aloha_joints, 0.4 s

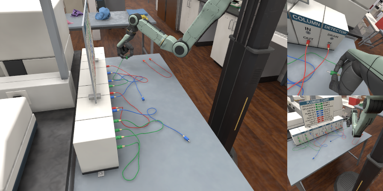R joints 37 23 95 7 -99 -6, 551 -301 99, -23 20 -95, 85 -43 -29, 0, tips 23 41 129, 25 66 130, 8 54 76, -13 52 68. Torso joints 722. Base. Camera 668 951 680, -15 -80 -58, -98 18 0
[0.648, 0.402, 1.654, 0.118, -1.720, -0.107, 0.00, 0.023, 0.041, 0.129, 0.025, 0.066, 0.130, 0.008, 0.054, 0.076, -0.013, 0.052, 0.068, 0.722, 0.000, 0.000, 0.000]

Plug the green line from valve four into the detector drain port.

[0.522, 0.328, 1.790, -0.165, -1.636, 0.505, 0.00, 0.024, 0.051, 0.123, 0.027, 0.058, 0.126, 0.008, 0.054, 0.076, -0.013, 0.051, 0.068, 0.722, 0.000, 0.000, 0.000]
